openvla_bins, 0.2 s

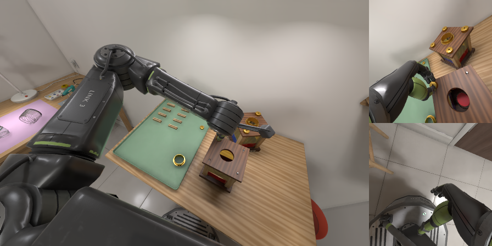R 268 847 554, -37 13 92, 52 85 9, 96, tips 15 -12 123, 21 106 124, 4 106 125, -13 107 122, -28 104 102. L 141 52 487, 0 67 74, -34 70 -63, 9, tips 13 -35 123, 23 -58 124, 6 -60 124, -10 -42 56, -22 -41 51. Base. Head 19 48. Camera 1424, 0 -67 -74

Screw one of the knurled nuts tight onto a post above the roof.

128 128 128 128 128 128 255 128 128 128 128 128 128 128 128 128 128 128 128 128 128 128 129 129 127 128 128 128 2 128 128 128 128 128 128 128 128 128 128 128 128 128 128 128 128 128 128 128 128
